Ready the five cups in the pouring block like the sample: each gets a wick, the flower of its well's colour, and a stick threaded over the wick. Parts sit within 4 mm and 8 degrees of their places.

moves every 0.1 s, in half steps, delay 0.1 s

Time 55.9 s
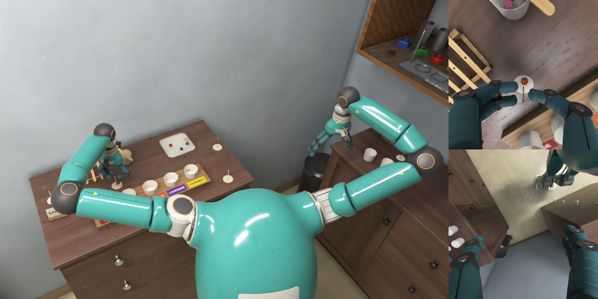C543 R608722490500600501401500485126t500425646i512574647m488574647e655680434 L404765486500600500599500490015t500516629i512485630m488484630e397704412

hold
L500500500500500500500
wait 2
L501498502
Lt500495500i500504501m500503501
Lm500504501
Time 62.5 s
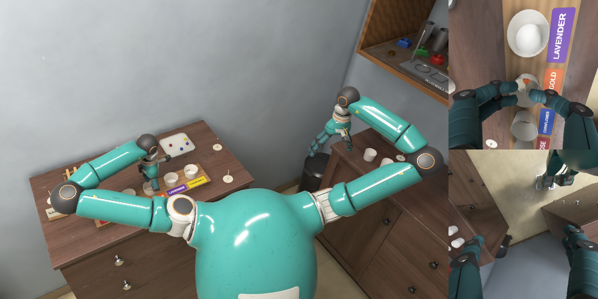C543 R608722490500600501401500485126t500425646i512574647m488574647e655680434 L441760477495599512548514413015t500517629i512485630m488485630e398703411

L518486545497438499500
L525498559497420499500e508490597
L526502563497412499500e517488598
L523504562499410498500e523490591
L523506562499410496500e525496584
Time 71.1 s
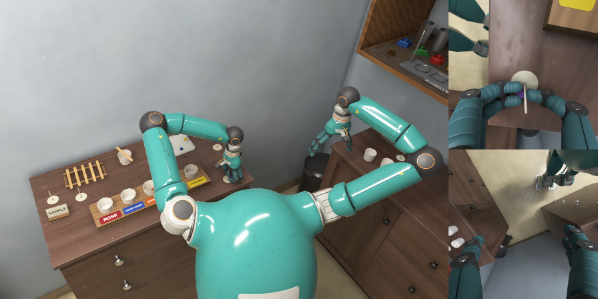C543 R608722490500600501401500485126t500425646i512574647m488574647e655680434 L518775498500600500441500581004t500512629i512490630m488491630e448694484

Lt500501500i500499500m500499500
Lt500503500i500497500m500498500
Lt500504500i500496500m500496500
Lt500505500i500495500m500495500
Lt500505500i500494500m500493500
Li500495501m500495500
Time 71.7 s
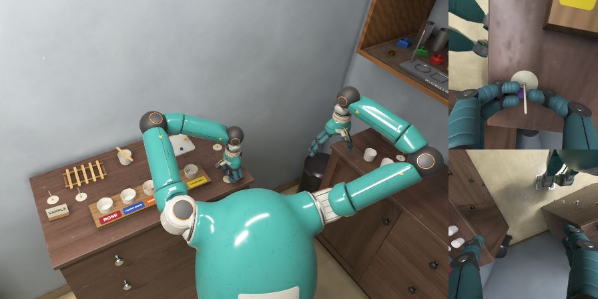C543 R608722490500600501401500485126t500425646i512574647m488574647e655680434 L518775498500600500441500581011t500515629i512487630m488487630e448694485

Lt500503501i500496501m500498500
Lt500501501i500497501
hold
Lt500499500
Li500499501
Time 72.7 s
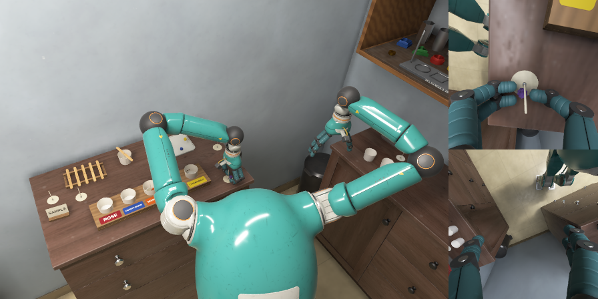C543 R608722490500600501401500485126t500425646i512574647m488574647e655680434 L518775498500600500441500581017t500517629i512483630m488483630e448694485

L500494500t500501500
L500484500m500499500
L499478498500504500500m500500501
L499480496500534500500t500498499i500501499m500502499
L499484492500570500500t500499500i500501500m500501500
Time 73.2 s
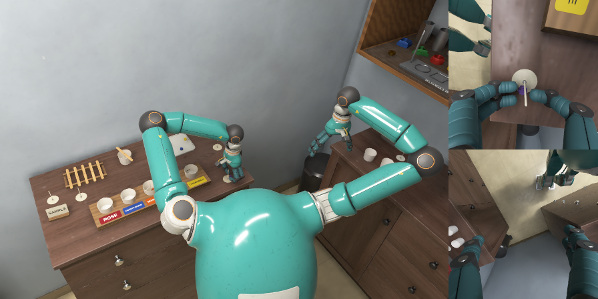C543 R608722490500600501401500485126t500425646i512574647m488574647e655680434 L518772498500600500444500583017t500518629i512483630m488484631e447693484

L497488491500590500500
L495488491500594500500e487508498
L494488494498596501500e487508498
L492490496498596501500e489510499
L494490500500594500500
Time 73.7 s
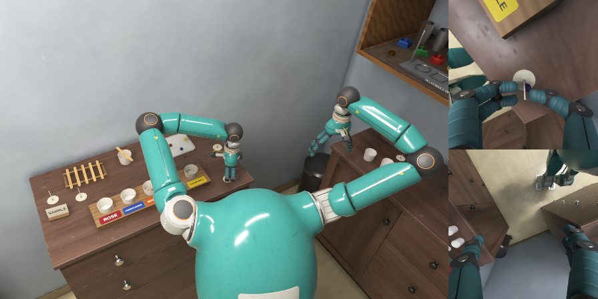C543 R608722490500600501401500485126t500425646i512574647m488574647e655680434 L517768496500600500523500597015t500517629i512484630m488485631e444696483

L494492500500594500500
L494490502500594500500
L495492504500594500500
L498494507501594502500e497512503
L500494506501594502500
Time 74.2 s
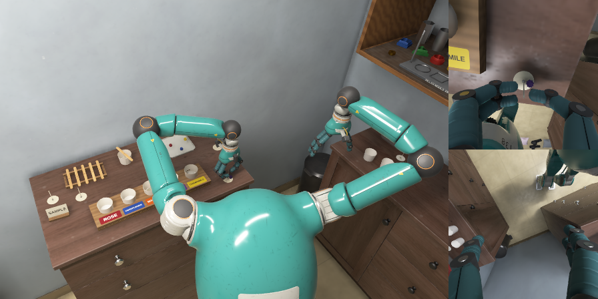C543 R608722490500600501401500485126t500425646i512574647m488574647e655680434 L515766497501600500589499545015t500517629i512484630m488485631e442700484

L502494506498596501500
L502500506498590501500
L502498506500560500500
hold
L500500500500504500500
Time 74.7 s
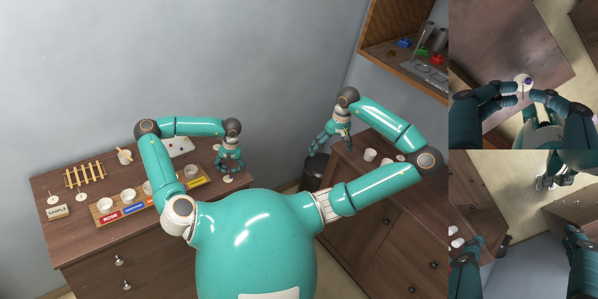C543 R608722490500600501401500485126t500425646i512574647m488574647e655680434 L516765498500600500597500477015t500517629i512484630m488485631e442704485

hold
Lt500497500i500503500m500503500
Lt500496500i500505500m500505500
Lt500496500m500505500
Lt500496500i500505500m500505500
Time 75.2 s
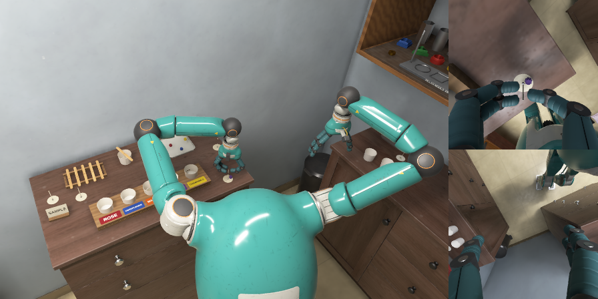C543 R608722490500600501401500485126t500425646i512574647m488574647e655680434 L516765498500600500597500476009t500514629i512488630m488488631e442704485

Lt500497500i500505500m500505500
Lt500497500i500505500m500505500
Lt500496500i500505500m500505500
Lt500496500
Lt500496500
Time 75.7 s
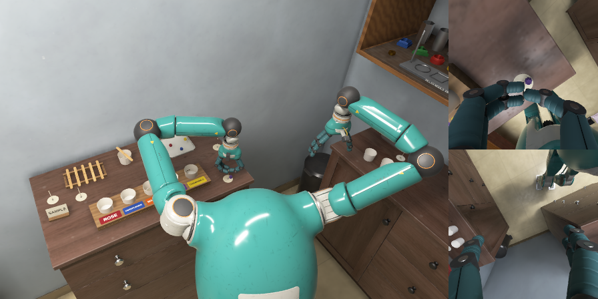C543 R608722490500600501401500485126t500425646i512574647m488574647e655680434 L516765498500600500597500477000t500509629i512494631m488495631e442704485

L500498500t500500499m500501499
L500494500
L500488500t500499499i500502499m500503499
L502486499
L502490499
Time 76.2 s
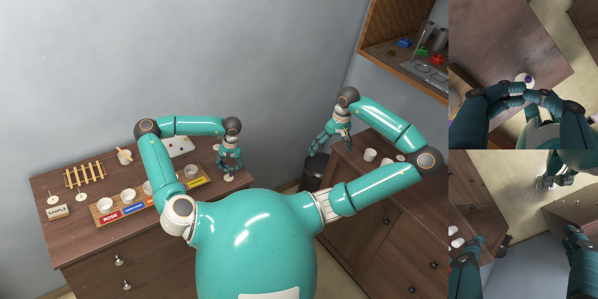C543 R608722490500600501401500485126t500425646i512574647m488574647e655680434 L516763498500600500597500477000t500508629i512496630m488496631e442703485

L500496500
hold
hold
hold
L503496503491500505500
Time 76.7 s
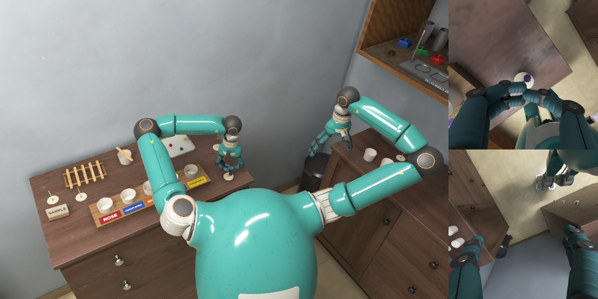C543 R608722490500600501401500485126t500425646i512574647m488574647e655680434 L516762498500600500597500477000t500508629i512497630m488496631e442702485

L505492507484500510500e529494511
L499488504488500508500e523486505
L489484499495502504500e499490496
L473476495500504500500e476488485
L452472489500506500500
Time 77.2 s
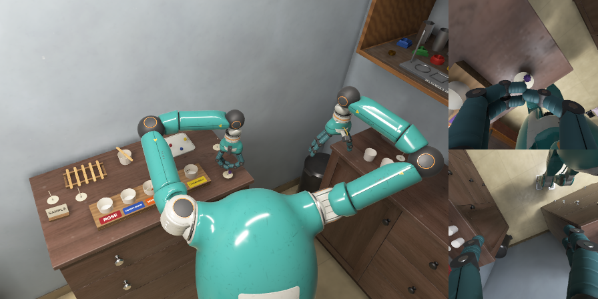C543 R608722490500600501401500485126t500425646i512574647m488574647e655680434 L514759498495600492597503475000t500508629i512497630m488496631e444700485

L430468486500508500500
L413470481500510500500
L402472481500510500500
L400474480498510501500
L402478479498512501500
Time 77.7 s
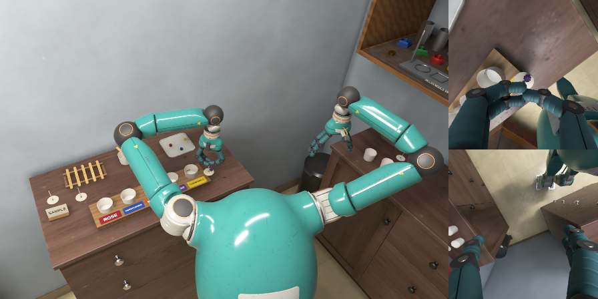C543 R608722490499600501401500485126t500425646i512574647m488574647e655680434 L493751494495600493595502468000t500508629i512497630m488496631e428699475

L402482479498512501500e429498423
L400486480501512502500
L402490479501512502500
L416498483498510501500
L435504489498508501500
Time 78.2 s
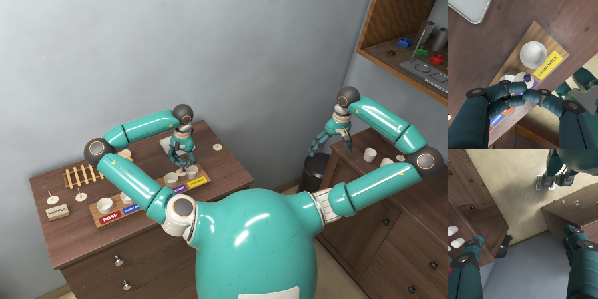C543 R608722490499600501401500485126t500425646i512574647m488574647e655680434 L465748488494600493590502457000t500508629i512497630m488496631e407700451

L459510493
L480512496
L494510500
hold
L500500500
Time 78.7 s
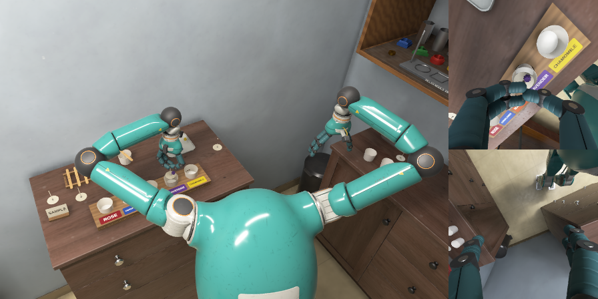C543 R608722490500600501401500485126t500425646i512574647m488574647e655680434 L459750487494600493589503455000t500508629i512497630m488496631e404702446

hold
L500500500
L502508499
L502516499
L502526499
L500534500
L500538500
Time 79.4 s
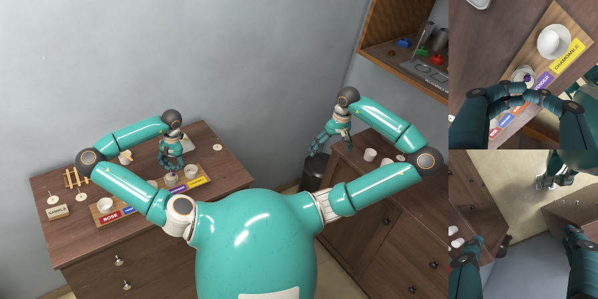C543 R608722490500600501401500485126t500425646i512574647m488574647e655680434 L459753487494600493589503455000t500508629i512497630m488496631e404703446

L500538500
L500530500
L500520500e499500498
L500512500
L500506500
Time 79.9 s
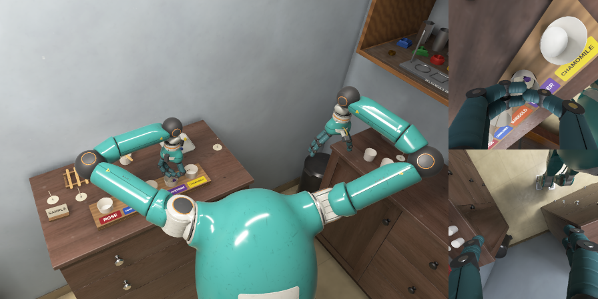C543 R608722490500600501401500485126t500425646i512574647m488574647e655680434 L459762487494600493589503455000t500508629i512497630m488496631e403705446

L500504500t500501500i500498500m500498499
Lt500506500i500492500m500492499
Lt500509501i500489501m500489500
Li500490501
Lt500504500
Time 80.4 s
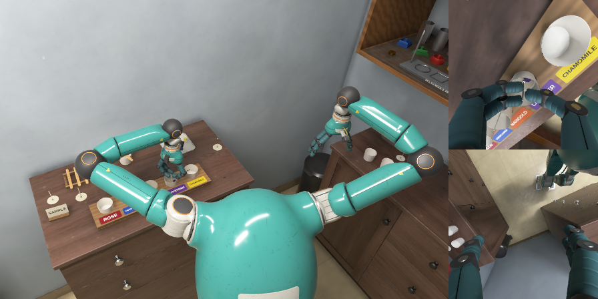C543 R608722490500600501401500485126t500425646i512574647m488574647e655680434 L459762487494600493589503455005t500513629i512490630m488490630e403705446

hold
Lm500499500
hold
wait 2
L500486500
L500476506500502500500
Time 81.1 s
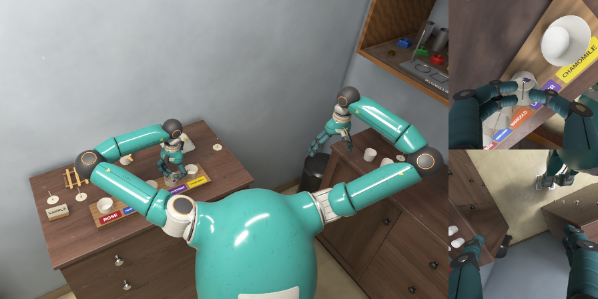C543 R608722490500600501401500485126t500425646i512574647m488574647e655680434 L459761487494600493589503455015t500517629i512484631m488485631e403705446

L503476533500510500500
L506486566501520497500
L507498588503526497500
L506508597503528497500
L507512601503528497500e536514562
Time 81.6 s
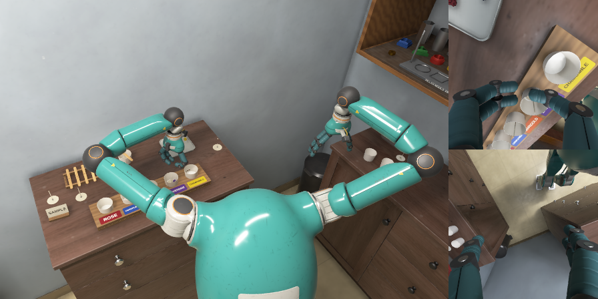C543 R608722490500600501401500485126t500425646i512574647m488574647e655680434 L461759505495600495580501440015t500517629i512484631m488485631e408707457

L509514600503528497500e536510555
L509516600503530497500
L507518599503530497500
L507516599503528497500
L507516599503528497500
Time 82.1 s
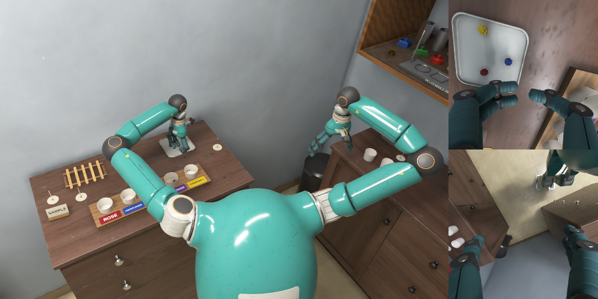C543 R608722490500600501401500485126t500425646i512574647m488574647e655680434 L463763532497600498562500421015t500517629i512484631m488485631e420711473

L508516597503528497500
L507514588503526497500
L506510566503518497500
L504506541503512497500
L502502518
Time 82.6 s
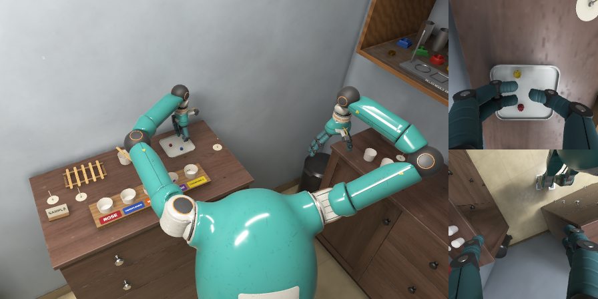C543 R608722490500600501401500485126t500425646i512574647m488574647e655680434 L464766551500600499546499411015t500517629i512484631m488485631e432715483

hold
L500500500
hold
L501502502
L508512506
L518524511
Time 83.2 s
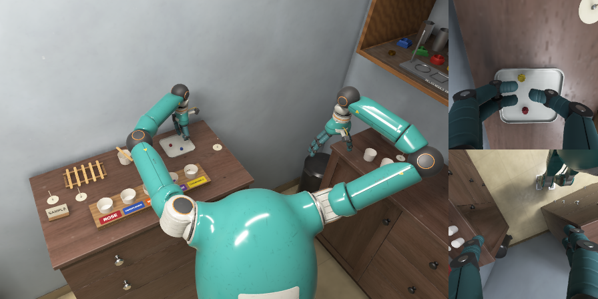C543 R608722490500600501401500485126t500425646i512574647m488574647e655680434 L465767552501600500544500410015t500517629i512484631m488485631e435716485

L515528507
L506524504
L500518500
L499512498
L501506491
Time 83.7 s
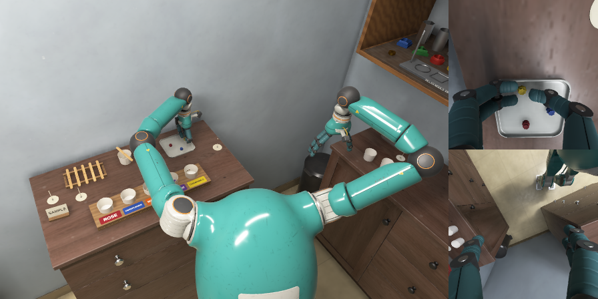C543 R608722490500600501401500485126t500425646i512574647m488574647e655680434 L467773554500600500544500410015t500517629i512484631m488485631e436719486

L503502484
L502502482
L502502482
L504500482
L504500482
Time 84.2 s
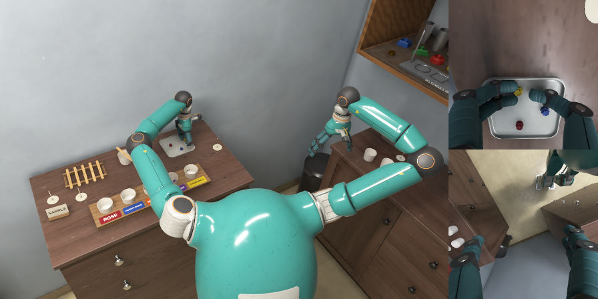C543 R608722490500600501401500485126t500425646i512574647m488574647e655680434 L468774549500600500544500410015t500517629i512484631m488485631e432719483

L504504482
L503508484
L501506491
L501502496
hold
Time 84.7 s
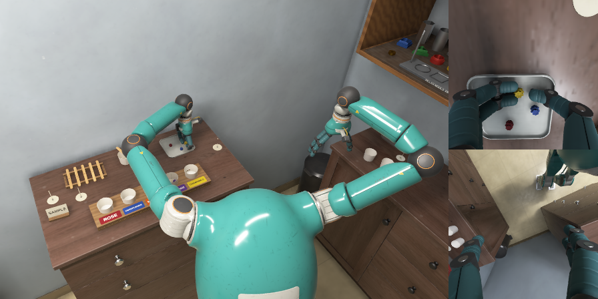C543 R608722490500600501401500485126t500425646i512574647m488574647e655680434 L469775546501600500545500410015t500517629i512484631m488485631e429719482

Lt500495500i500505500m500504500
Lm500505500
Lt500495500i500505500m500505500
Lt500496500i500505500m500505500
Lt500502500i500505500m500502500
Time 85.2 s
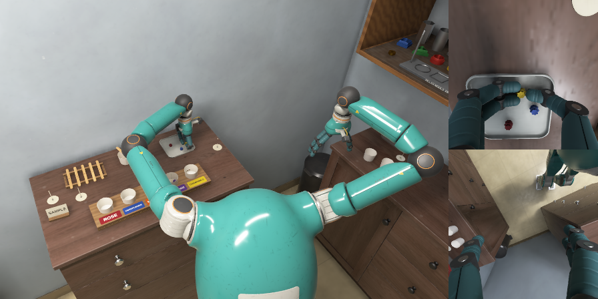C543 R608722490500600501401500485126t500425646i512574647m488574647e655680434 L469775546501600500545500410005t500512630i512489631m488489631e429719482

Lt500500499i500501499m500501499
hold
Lt500497499i500501499m500502499
hold
hold
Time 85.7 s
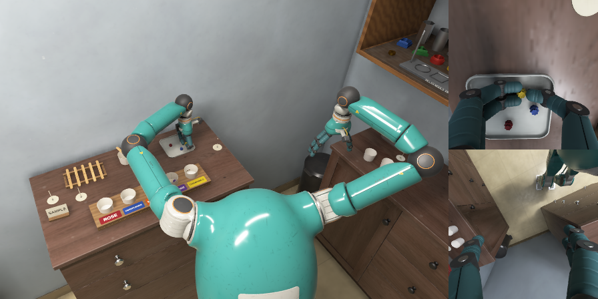C543 R608722490500600501401500485126t500425646i512574647m488574647e655680434 L469775546501600500544500410004t500512629i512490631m488491630e429719482

L501490502m500501500
L504480501
L528468501500508500500
L553464501500514500500
L574462500501520502500e543474521
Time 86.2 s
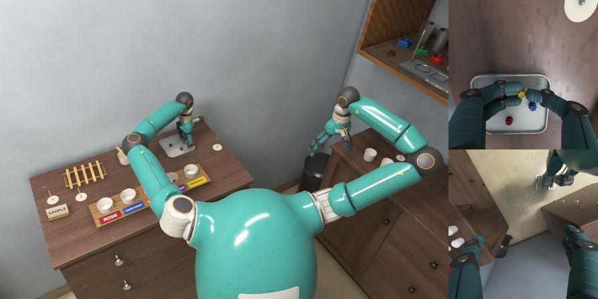C543 R608722490500600501401500485126t500425646i512574647m488574647e655680434 L473770546501600500541500409004t500512629i512491631m488491631e433716484

L587464500501524502500
L596466501500526500500
L596472501500524500500
L587478500500522500500
L576484499500520500500
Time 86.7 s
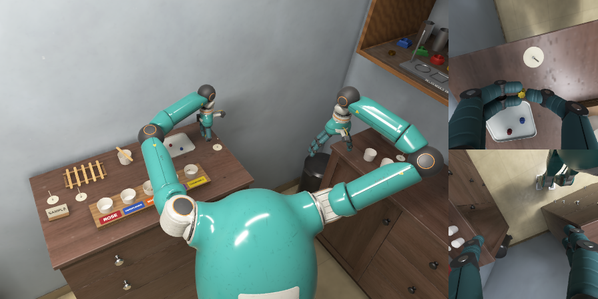C543 R608722490500600501401500485126t500425646i512574647m488574647e655680434 L496761546500600500521500402004t500512629i512491631m488491631e449711490

L553494501499514498500
L530502500499508498500
L513504500500504500500
hold
hold
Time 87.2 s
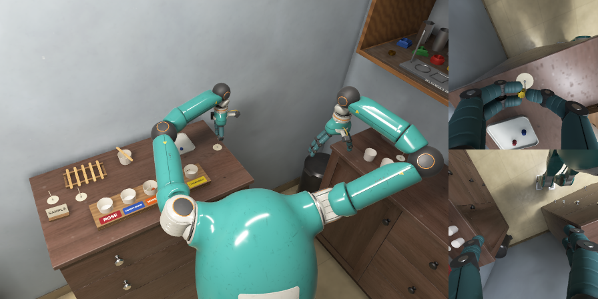C543 R608722490500600501401500485126t500425646i512574647m488574647e655680434 L506760546500600500511500401004t500512629i512491631m488491631e455711492

hold
L499506498
L499514496
L499532496
L499548498
L500554500
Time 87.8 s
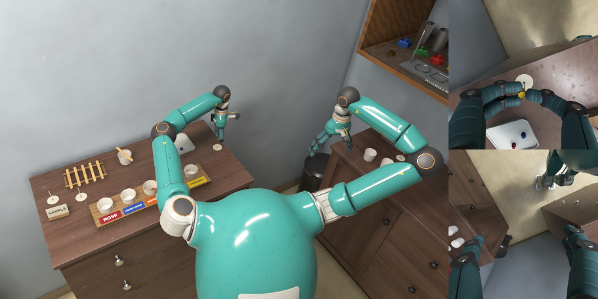C543 R608722490500600501401500485126t500425646i512574647m488574647e655680434 L506765545500600500511500401004t500512629i512491631m488491631e454715492

L501548502
L500536500
L500524500
L500514500
L500508500
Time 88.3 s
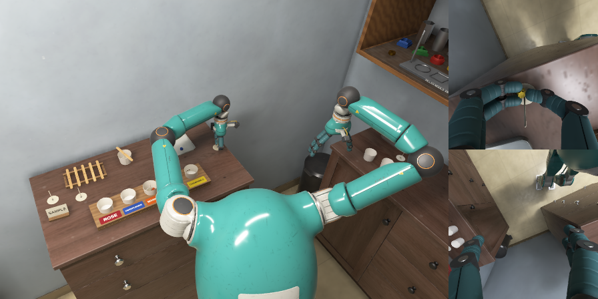C543 R608722490500600501401500485126t500425646i512574647m488574647e655680434 L506774545500600500511500401004t500512629i512491631m488491631e453719493

L500504500t500499500i500501500m500501500
Lt500501500i500499500m500499500
Lt500503500i500498500m500497500
Lt500504500i500496500m500496500
Lt500505500i500495500m500495500
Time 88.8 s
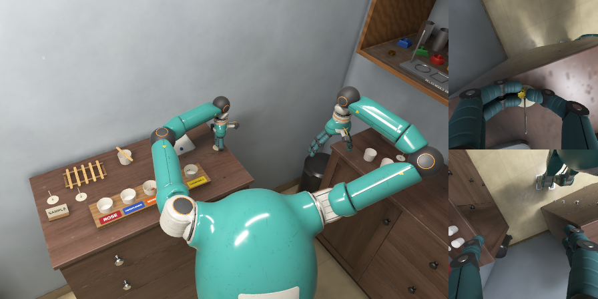C543 R608722490500600501401500485126t500425646i512574647m488574647e655680434 L506775545500600500511500401007t500513629i512489631m488489630e453719493

Lt500505500i500493500m500493500
Lt500505500i500494500
Lm500495500
Lt500502501i500499500m500497501
Li500501500
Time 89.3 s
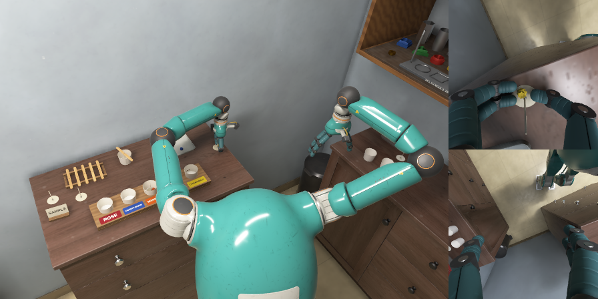C543 R608722490500600501401500485126t500425646i512574647m488574647e655680434 L506776545500600500511500401020t500519629i512482631m488483630e453719493

Lt500499501m500500501
Lt500497500m500501500
Lt500496499
hold
hold
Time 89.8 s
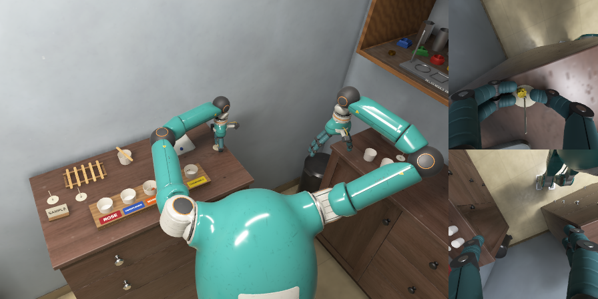C543 R608722490500600501401500485126t500425646i512574647m488574647e655680434 L506775545500600500511500401017t500517629i512483630m488482630e453719493

L500496500i500501500m500501500
L500492500t500502501
L500482500
L500476500500496500500
L498468501500480500500t500498500i500501500m500501500
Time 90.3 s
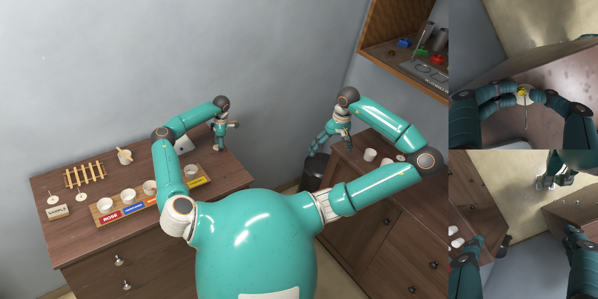C543 R608722490500600501401500485126t500425646i512574647m488574647e655680434 L506774545500600500511500401017t500517629i512484630m488483630e453718493

L494464500500464500500t500499500i500500501m500499500
L494466500500456500500t500498499i500501500m500501500
L495476498500456500500t500501500
L497488499500472500500t500501500
hold
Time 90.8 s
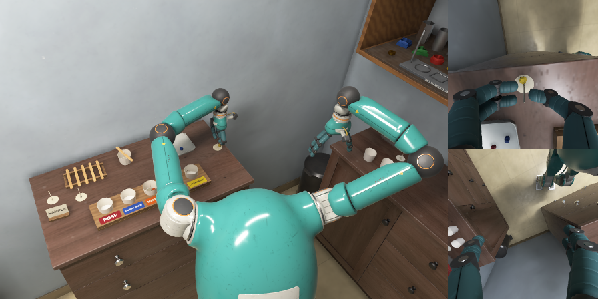C543 R608722490500600501401500485126t500425646i512574647m488574647e655680434 L505765545500600500543500410015t500517629i512485631m488484630e453714492

hold
L500500500500500500500
Lt500499500
L501500497
Lt500496500i500504500m500504500
Lt500495500i500505500
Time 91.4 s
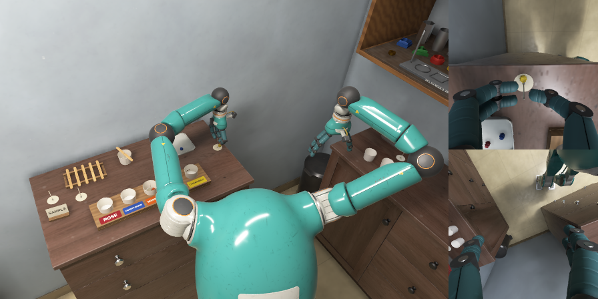C543 R608722490500600501401500485126t500425646i512574647m488574647e655680434 L505765545500600500545500410014t500516629i512485631m488484630e453714492

Li500505500m500504500
L500500500t500496500i500505500m500504500
Lt500497500i500505500m500504500
Lt500497500i500505500m500504500
Lt500496500i500504500m500504500
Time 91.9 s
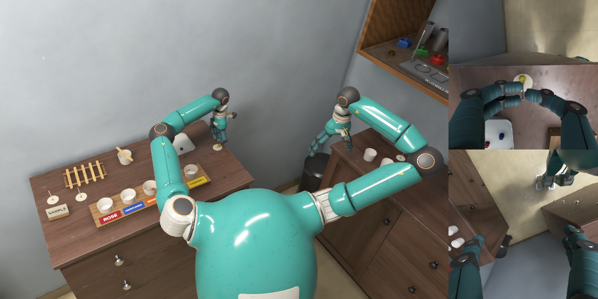C543 R608722490500600501401500485126t500425646i512574647m488574647e655680434 L505765545500600500545500410001t500510629i512493631m488491630e453714492

Lt500496500m500504500
Lt500500499m500501500
L500498500t500499499i500502499m500501500
L500494500m500501499
L500488500
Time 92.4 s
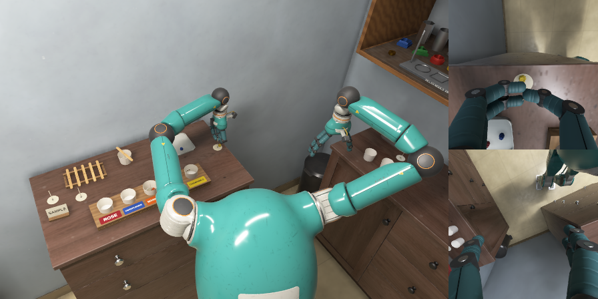C543 R608722490500600501401500485126t500425646i512574647m488574647e655680434 L505765545500600500545500410000t500508629i512496631m488494630e453714492

L500486500
L500490500m500501500
hold
hold
hold
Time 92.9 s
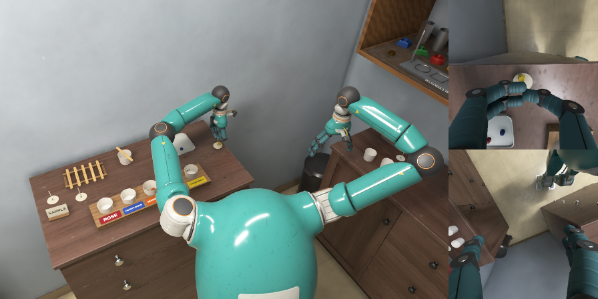C543 R608722490500600501401500485126t500425646i512574647m488574647e655680434 L505762545500600500545500410000t500507629i512496630m488494630e453712492

hold
L503496501498500505500
L504492501494500508500
L501488496
L494488487497502503500
